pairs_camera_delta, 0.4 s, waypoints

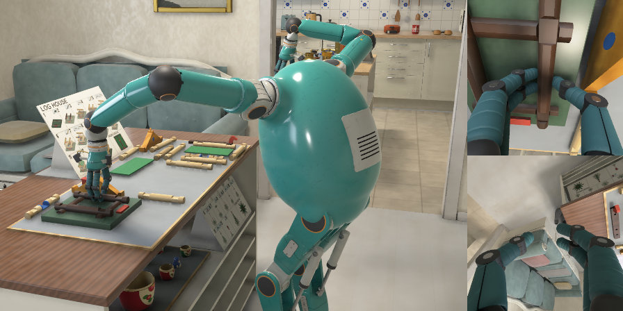R 221 -345 2357, -12 83 55, -67 34 -66, 32, tips 0 -25 145, 12 24 147, -12 24 147. L -416 124 1680, -1 96 27, 29 -25 92, 17, tips 0 18 145, 12 -17 147, -12 -17 146. Base. Camera 669, -1 -95 -30

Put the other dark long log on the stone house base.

R: grip=-1 thumb thumb_x=+0 thumb_y=+0 thumb_z=+0 index index_x=+0 index_y=+0 index_z=+0 middle middle_x=+0 middle_y=+0 middle_z=+0 | L: position x=+0 y=+0 z=+0 grip=+9 thumb thumb_x=+0 thumb_y=+6 thumb_z=+0 index index_x=+0 index_y=-6 index_z=+0 middle middle_x=+0 middle_y=-5 middle_z=+0 | base forward=+0 left=+0 turn_left=+0.0
